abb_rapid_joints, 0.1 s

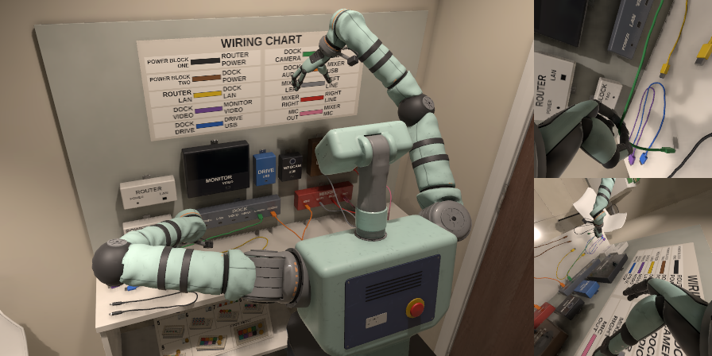R joints 141 44 -68 50 144 -116 -1, 535 -81 606, 44 -29 -85, 27 94 -19, 81, tips 13 -10 103, 18 89 104, 3 90 105. L joints 65 94 -68 125 65 -80 78, 483 402 126, 0 42 -91, -100 1 0, 0, tips 13 -35 91, 17 -42 92, 5 -38 53. Torso joints 205. Base. Camera -505 451 921, 82 -31 -48, -35 -94 1
T_ROB_R: MoveAbsJ [140.9,43.7,-68.2,49.6,144.2,-116.4,-1.2], vmax, fine, tool0;
T_ROB_R: g_MoveTo 80.6;
T_ROB_R: Set_thumb [12.6,-10.4,103.3];
T_ROB_R: Set_index [17.8,89.0,104.3];
T_ROB_R: Set_middle [3.4,89.6,105.3];
T_ROB_L: MoveAbsJ [64.9,94.3,-68.0,124.9,64.9,-79.7,78.4], vmax, fine, tool0;
T_ROB_L: g_MoveTo 0.0;
T_ROB_L: Set_thumb [13.4,-35.4,90.8];
T_ROB_L: Set_index [17.1,-41.8,91.8];
T_ROB_L: Set_middle [5.4,-37.6,53.1];
Set_torso [204.8];
Set_base [0.0,0.0,0.0];

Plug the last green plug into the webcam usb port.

T_ROB_R: MoveAbsJ [140.9,43.7,-68.2,49.6,144.2,-116.4,-1.1], vmax, fine, tool0;
T_ROB_R: Set_thumb [12.6,-10.3,103.3];
T_ROB_L: MoveAbsJ [62.7,94.2,-68.7,123.8,61.5,-76.8,78.2], vmax, fine, tool0;
T_ROB_L: Set_thumb [15.8,-43.1,86.8];
T_ROB_L: Set_index [17.9,-34.7,86.6];
T_ROB_L: Set_middle [5.4,-37.6,53.2];
